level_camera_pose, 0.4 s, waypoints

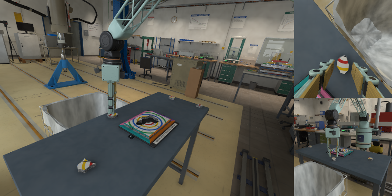R -162 346 675, 0 100 0, -9 0 100, 52. Camera 1258, 4 37 93, 100 -9 0
R459586419500600500491500600052

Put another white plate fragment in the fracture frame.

R460593419500600500487500599052
